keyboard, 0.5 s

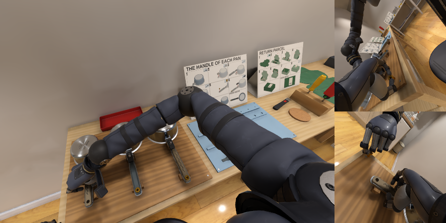R -298 578 164, -5 100 6, -93 -3 -38, 15, tips 18 26 107, 17 68 108, 7 43 74, -10 40 65, -21 38 58. L -319 580 27, 16 91 39, -88 31 -36, 5, tips 20 -32 107, 20 -59 108, 7 -45 63, -10 -42 56, -22 -42 50. Base. Head -23 46. Camera 1402, 0 72 70, 100 0 0

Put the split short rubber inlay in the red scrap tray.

R> f2 w1 k1 x8 thumb 0 6 0 index 1 -7 0 little 0 1 1 L> x5
